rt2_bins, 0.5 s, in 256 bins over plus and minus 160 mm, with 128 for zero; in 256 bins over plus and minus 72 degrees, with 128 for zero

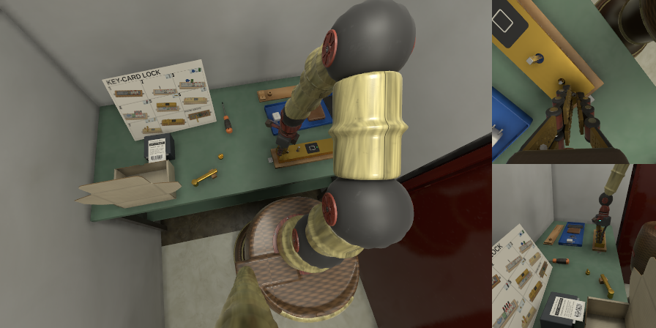R 428 -48 73, 0 0 -100, -78 62 0, 7. Base. Camera 34 181 943, 38 -7 -92, -17 -99 0

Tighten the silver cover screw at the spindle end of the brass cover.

0 130 126 128 128 128 59 255 128 128 128
